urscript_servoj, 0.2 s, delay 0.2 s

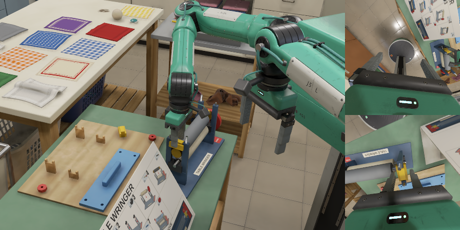R joints 69 75 -90 132 -108 78 -66, 393 -333 198, 0 0 -100, 82 57 0, 41. L joints 109 29 -82 118 113 -97 92, 421 57 492, 0 0 -100, 0 -100 0, 110. Torso joints 734. Base. Camera 952 572 999, -42 -72 -55, -87 48 4
servoj([1.2003, 1.3060, -1.5759, 2.2972, -1.8910, 1.3668, -1.1532]) # right
rq_move(161) # right
servoj([1.8979, 0.5016, -1.4355, 2.0638, 1.9640, -1.6856, 1.6052]) # left
rq_move(0) # left
set_torso([0.734])
set_base([0.000, 0.000, 0.0000])

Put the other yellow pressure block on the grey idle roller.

servoj([1.2314, 1.4622, -1.5017, 2.2344, -1.7122, 1.3426, -1.2649]) # right
rq_move(147) # right
servoj([1.8980, 0.5005, -1.4356, 2.0630, 1.9640, -1.6858, 1.6054]) # left
set_base([0.000, 0.000, 0.0004])
